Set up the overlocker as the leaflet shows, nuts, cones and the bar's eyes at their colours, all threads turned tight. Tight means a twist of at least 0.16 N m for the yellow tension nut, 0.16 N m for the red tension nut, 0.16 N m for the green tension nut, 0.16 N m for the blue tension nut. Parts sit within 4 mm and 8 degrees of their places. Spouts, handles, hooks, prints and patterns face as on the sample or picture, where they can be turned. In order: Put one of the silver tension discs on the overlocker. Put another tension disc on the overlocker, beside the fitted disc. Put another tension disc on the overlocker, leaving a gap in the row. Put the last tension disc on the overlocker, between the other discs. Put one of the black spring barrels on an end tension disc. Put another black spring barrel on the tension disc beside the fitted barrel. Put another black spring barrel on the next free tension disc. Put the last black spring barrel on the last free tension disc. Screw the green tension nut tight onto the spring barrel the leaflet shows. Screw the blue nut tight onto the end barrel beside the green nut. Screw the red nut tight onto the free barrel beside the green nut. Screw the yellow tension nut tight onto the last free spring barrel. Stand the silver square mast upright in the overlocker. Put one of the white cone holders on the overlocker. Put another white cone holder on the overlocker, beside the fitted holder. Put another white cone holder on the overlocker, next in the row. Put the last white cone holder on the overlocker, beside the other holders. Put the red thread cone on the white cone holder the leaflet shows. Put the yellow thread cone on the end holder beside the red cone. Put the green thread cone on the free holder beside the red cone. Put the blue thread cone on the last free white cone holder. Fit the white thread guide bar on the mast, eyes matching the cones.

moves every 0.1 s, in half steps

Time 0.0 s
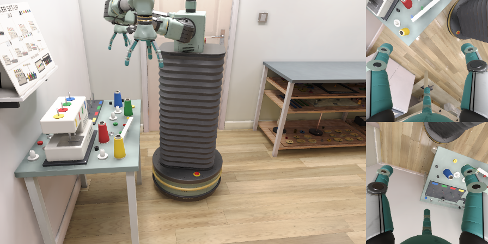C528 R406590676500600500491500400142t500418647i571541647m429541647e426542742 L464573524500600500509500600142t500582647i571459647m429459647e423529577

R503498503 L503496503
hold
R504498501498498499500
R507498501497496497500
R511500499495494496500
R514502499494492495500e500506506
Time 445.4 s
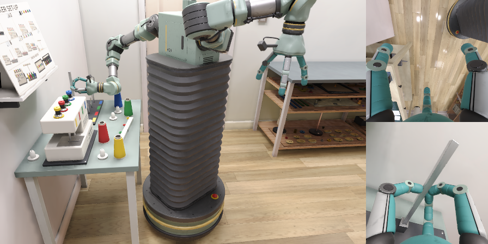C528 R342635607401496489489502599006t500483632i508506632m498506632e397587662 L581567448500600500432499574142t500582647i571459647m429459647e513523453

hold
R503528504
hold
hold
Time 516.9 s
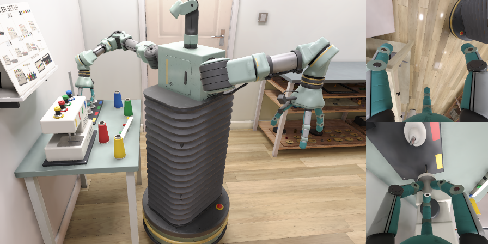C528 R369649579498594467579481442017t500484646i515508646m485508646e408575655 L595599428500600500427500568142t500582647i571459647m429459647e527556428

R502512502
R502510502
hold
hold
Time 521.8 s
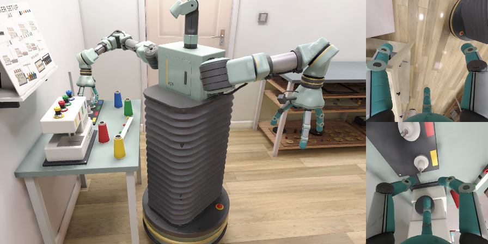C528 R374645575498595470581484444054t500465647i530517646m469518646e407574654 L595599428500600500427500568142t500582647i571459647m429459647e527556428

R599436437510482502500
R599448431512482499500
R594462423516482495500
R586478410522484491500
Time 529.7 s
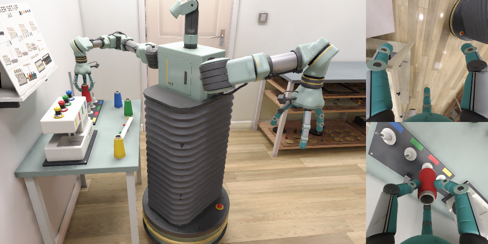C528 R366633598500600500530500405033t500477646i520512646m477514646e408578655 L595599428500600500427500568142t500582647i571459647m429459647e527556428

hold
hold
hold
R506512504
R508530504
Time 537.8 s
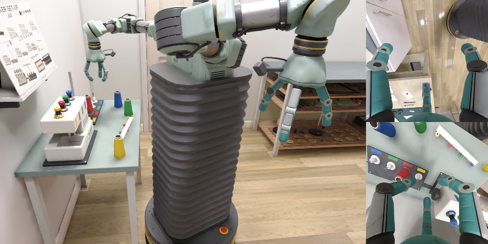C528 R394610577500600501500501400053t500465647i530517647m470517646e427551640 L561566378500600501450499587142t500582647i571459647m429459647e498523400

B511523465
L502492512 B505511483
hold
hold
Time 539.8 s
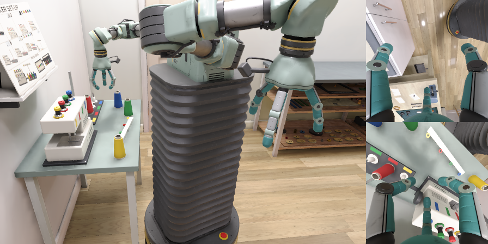C528 R405617562500600500525500403053t500465647i530517647m470517646e426557631 L554565373500600500454500589142t500582647i571459647m429459647e491523395

R566548362500436500500
R565548360500434500500
R566548362500434500500
R563548361498434501500
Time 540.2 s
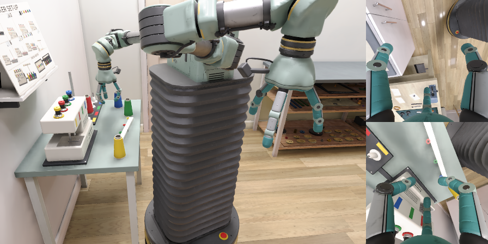C528 R415626539500600501559501419053t500465647i530517647m470517646e413567611 L554566373500600500454500589142t500582647i571459647m429459647e491523395

R564548363498434501500
R566550362498434501500
R566550362500434500500
R565550365500434500500e492572341
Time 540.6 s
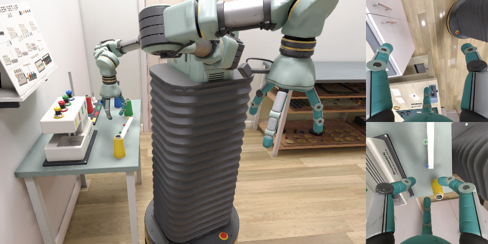C528 R425634516500600501585500447053t500465647i530517647m470517646e405578586 L555566373500600500454500589142t500582647i571459647m429459647e491523395

R559550376500436500500
R551550394497442499500
R535544427498458501500
R520536459498474501500
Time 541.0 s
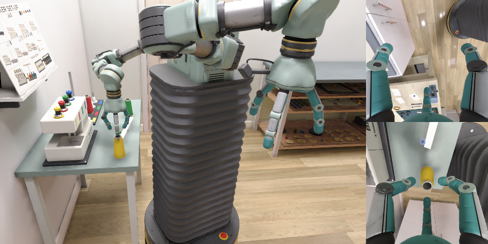C528 R433642499500600501597500475053t500465647i530517647m470517646e407589565 L555566372500600500454500589142t500582647i571459647m429459647e491523395

R509522485
R504510498
hold
hold
hold
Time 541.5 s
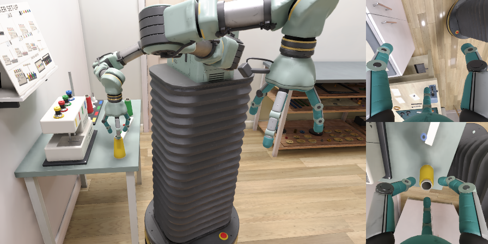C528 R434645498500600500598500478053t500465647i530517647m470517646e408592562 L555566373500600500454500589142t500582647i571459647m429459647e491522395

hold
hold
R500498504
R498498505
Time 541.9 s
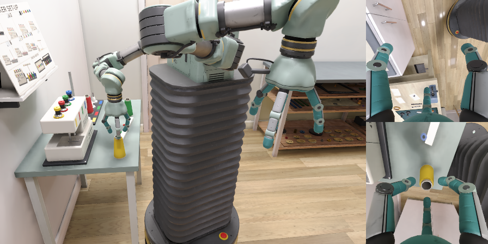C528 R434645498500600500598500478053t500465647i530517647m470517646e408592563 L555566372500600500454500589142t500582647i571459647m429459647e491523395

hold
hold
hold
R502510499
R502524499
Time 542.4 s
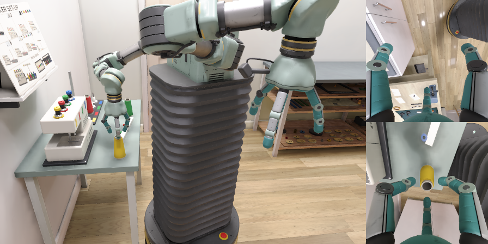C528 R433645498500600500598500478053t500465647i530517647m470517646e408592563 L555566372500600500454500589142t500582647i571459647m429459647e491523395

R504540498
R502546499e526544506
R502548499
R501542502
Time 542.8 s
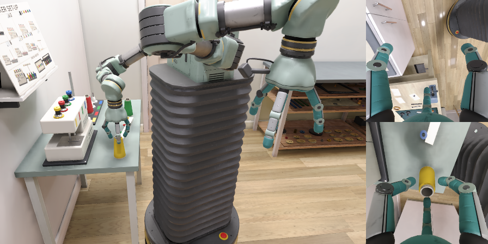C528 R433652497500600500598500478053t500465647i530517647m470517646e412598564 L555566372500600500454500589142t500582647i571459647m429459647e491522395

R501528502
hold
hold
hold
hold
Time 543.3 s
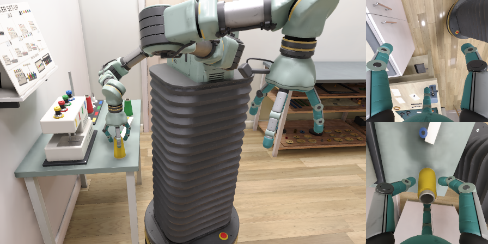C528 R433656497500600500598500478053t500465647i530517647m470517646e414601564 L555566372500600500454500589142t500582647i571459647m429459647e491522395

Rt500505500i495498500m504498500
hold
Rt500505500i495498500m504498500
Rt500505500i496497500m504498500
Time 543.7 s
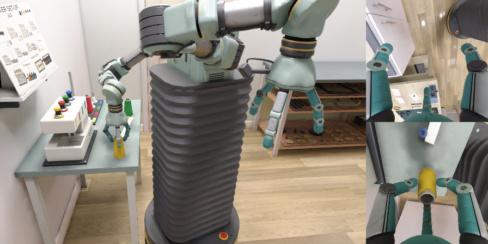C528 R433656497500600500598500478044t500470647i526515647m474515646e414601564 L555566372500600500454500589142t500582647i571459647m429459647e491522395

Rt500505500i496497500m504498500
Rt500505500i496497500m504498500
Rt500505500i495497500m499500500
Rt500501500i499500500m500499500
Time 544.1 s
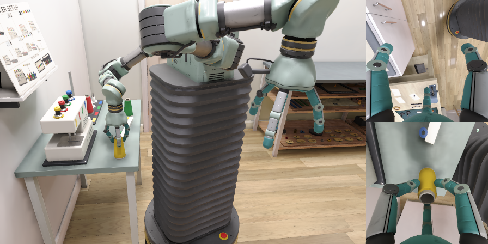C528 R433656497500600500598500478037t500475647i522513647m475515647e414601564 L555566372500600500454500589142t500582647i571459647m429459647e491522395

Rt500508497i490494496m511493496
Rt500514494i482489491m520488491
Rt500515493i481488490m521488490
hold
Ri482490491m519489491
hold
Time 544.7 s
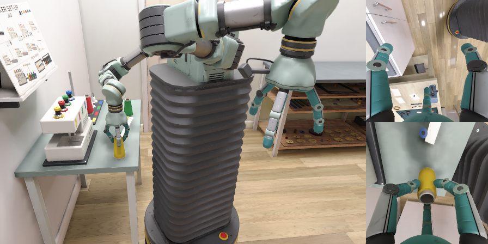C528 R433656497500600500598500478034t500476646i521512646m477514646e414601564 L555566372500600500454500589142t500582647i571459647m429459647e491522395

hold
R500480504500502500500
R498462510500506500500
R487440527498518501500
R478428550498532501500
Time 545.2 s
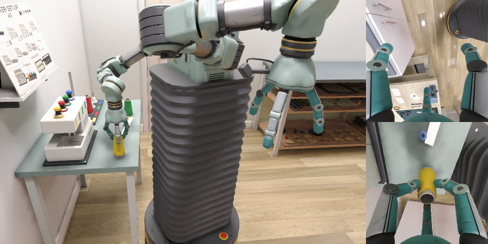C528 R433652498500600500597500475034t500476646i521512646m477514646e412597565 L555566372500600500454500589142t500582647i571459647m429459647e491522395

R460428580498546501500t500516493i480488489m522487489
R446434605498556501500t500518492i477487487m524486487e480438614
R436444622496560502500t500520490i475486484m526484485
R433452630496562502500
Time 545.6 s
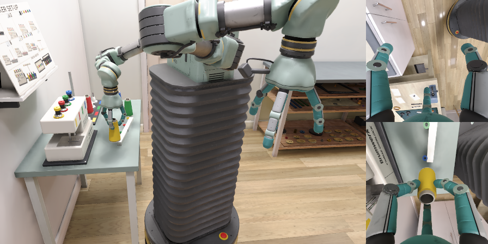C528 R425641513499600499586501448033t500476646i520512646m477514646e408587581 L555566372500600500454500589142t500582647i571459647m429459647e491522395

R433456630496560502500i475486485
R433458630496560502500i476486486
R431458631496558502500
R431460631496560502500
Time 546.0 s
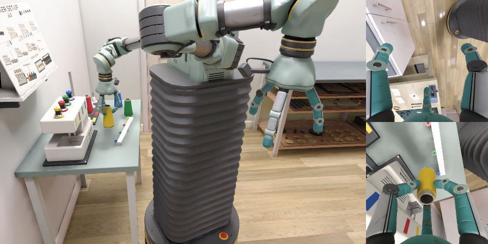C528 R414634534497600497563499423033t500476646i520512646m477514646e412577606 L555566373500600500454500589142t500582647i571459647m429459647e491522395

R428462628496558502500
R427466621496558502500
R428472608496552502500
R428478593497548499500
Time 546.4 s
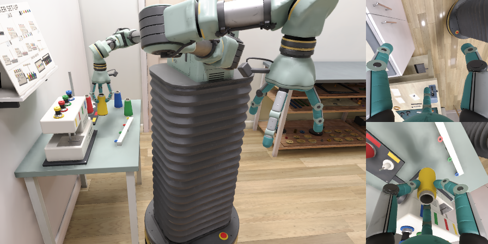C528 R401629554495600496535498406033t500476646i520512646m477514646e422566624 L555565373500600500454500589142t500582647i571459647m429459647e491523395

R419484581499548498500
R404488577500552496500
R388494579502558495500
R383500577504562494500
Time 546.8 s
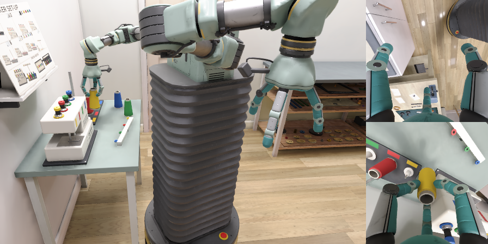C528 R386627567497600497507497400033t500476646i520512646m477514646e425562629 L554566373500600500454500589142t500582647i571459647m429459647e491523395

R392510569504562494500
R410520555505556496500
R442528537503540497500
R470530521504524498500
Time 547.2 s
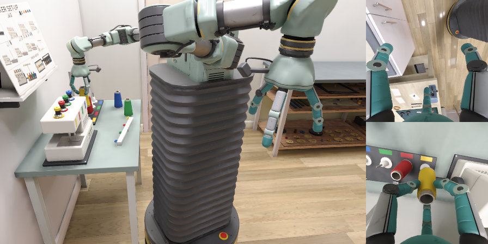C528 R370630577500600499474499403033t500476646i520512646m477514646e422564625 L554565373500600500454500589142t500582647i571459647m429459647e491523395

R490522508
hold
Rm527485485
hold
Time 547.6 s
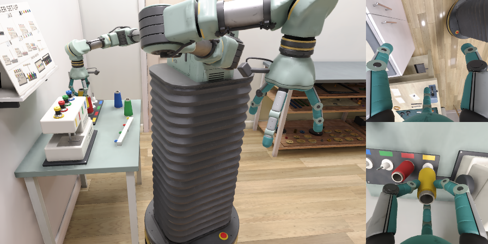C528 R369634578500600500470500405033t500476646i520512646m477514646e421565624 L554565373500600500454500589142t500582647i571459647m429459647e491522395

hold
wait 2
R503496497
hold
hold
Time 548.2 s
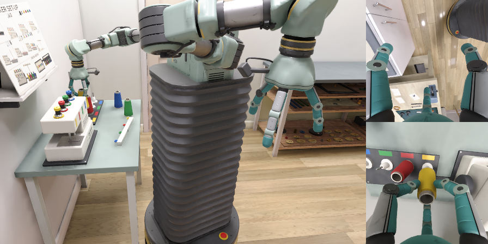C528 R369634578500600500470500405033t500476646i520512646m477514646e421566624 L554565373500600500454500589142t500582647i571459647m429459647e491523395

hold
hold
R506512498
R507530497
R507550497
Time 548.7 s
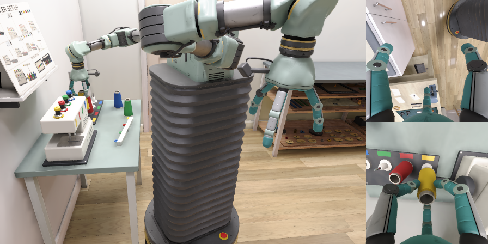C528 R369636577500600500470500405033t500476646i520512646m477514646e421566624 L554565373500600500454500589142t500582647i571459647m429459647e491523395

R506558498
R502560499
R503558501
R503544501
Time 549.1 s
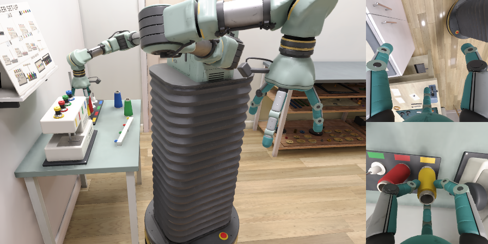C528 R369647577500600500470501404033t500476646i520512646m477514646e421571622 L554565373500600500454500589142t500582647i571459647m429459647e491523395

R503530501
R503516501
R502508499
R502502499498502501500
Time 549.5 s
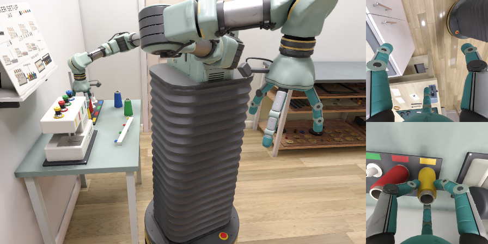C528 R369650577500600500470500405033t500476646i520512646m477514646e421573621 L554565373500600500454500589142t500582647i571459647m429459647e491522395

hold
hold
R502496499500500500500
hold
Rt499519491i477485486m527484484
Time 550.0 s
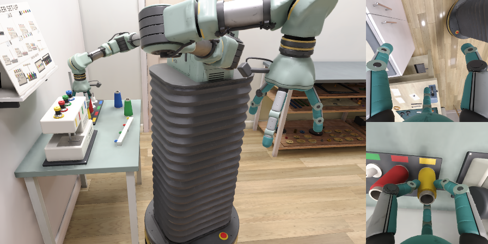C528 R369650577500600500470500405033t500476646i520512646m477514646e421573621 L554565373500600500454500589142t500582647i571459647m429459647e491523395

hold
Rt500510496i488492494m515492493
Rt500501500i499500500m500500501
Rt500499500i501501500m499501500
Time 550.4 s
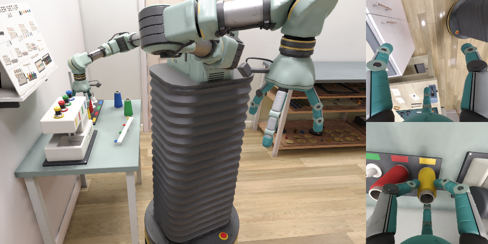C528 R369650577500600500470500405036t500475646i522512646m476514647e421573621 L554565373500600500454500589142t500582647i571459647m429459647e491523395

Rt500498500i502502500m497501500
R503498501t500497499i502502499m497502499
Rt500495500i505503500m496502500
Rt500495500m497501500
Rm499500501
